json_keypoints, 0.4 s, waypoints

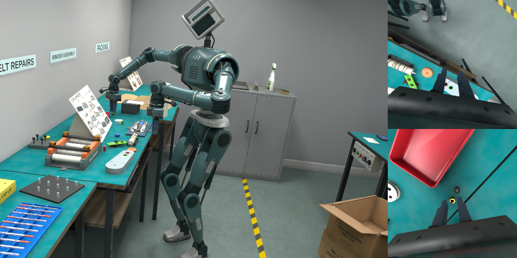R 393 -507 35, 0 0 -100, 34 -94 0, 23. L 398 239 144, 0 0 -100, 23 97 0, 27. Base. Camera 991 1621 644, -48 -82 -30, -88 47 12
{"right": {"points": [393.5, -506.6, 154.7, 385.7, -486.4, 34.7, 400.2, -527.1, 34.7]}, "left": {"points": [398.2, 239.2, 263.6, 403.8, 262.0, 143.6, 392.9, 216.7, 143.6]}, "base": [0.0, 0.0, 0.000]}

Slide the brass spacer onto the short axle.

{"right": {"points": [393.1, -506.7, 135.9, 385.6, -485.5, 16.1, 400.1, -526.2, 15.8]}, "left": {"points": [398.2, 239.2, 263.6, 403.9, 262.0, 143.6, 393.0, 216.7, 143.5]}, "base": [0.1, 0.1, 0.000]}
